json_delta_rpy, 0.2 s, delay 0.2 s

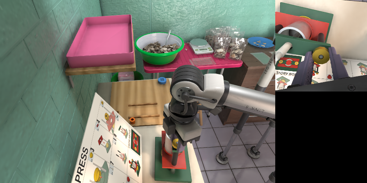R 754 163 203, 0 0 -100, -12 99 0, 28. Base. Camera 919 444 678, -14 -74 -65, -97 23 -5

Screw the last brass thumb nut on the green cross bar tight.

{"arm": {"rotation": {"roll": -0.1, "pitch": 0.0, "yaw": -0.4}, "grip": 0.39}}
